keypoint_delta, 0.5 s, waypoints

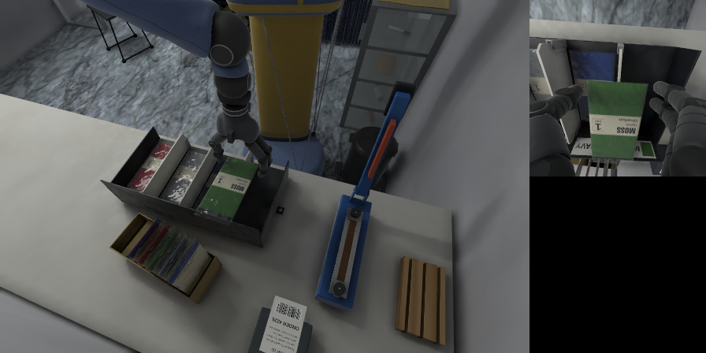R -97 630 453, -5 99 -11, 94 1 -33, 114, tips 0 -69 176, 15 68 178, -15 67 178. Base. Camera 756, -4 84 54, 100 5 0

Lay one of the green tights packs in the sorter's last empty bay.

R500500500530500489470500510t500505500i500492500m500492500 B500500500
